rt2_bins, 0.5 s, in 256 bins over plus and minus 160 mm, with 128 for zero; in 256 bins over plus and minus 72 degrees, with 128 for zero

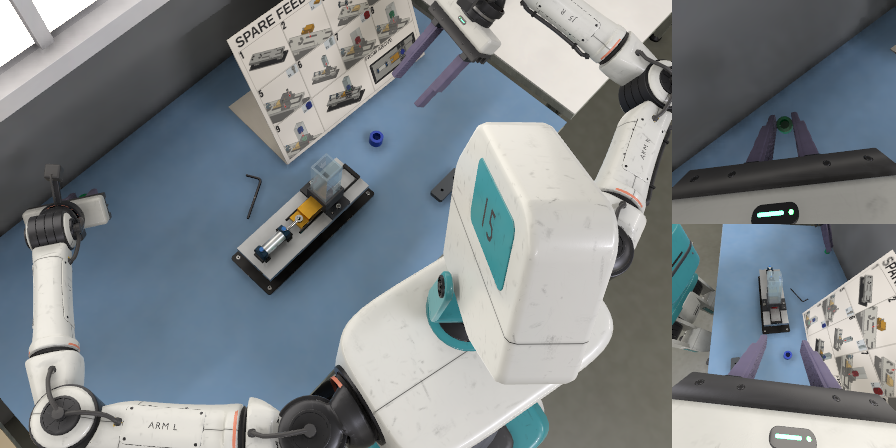R 481 -237 219, 0 64 -76, 100 0 0, 62. L 666 373 66, 58 -19 -79, -30 -95 0, 28. Base. Camera 0 277 1197, 30 -24 -92, -53 -85 4

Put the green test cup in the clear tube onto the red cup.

0 128 128 128 128 128 128 131 126 128 144 128 128 128 255 128 128 128
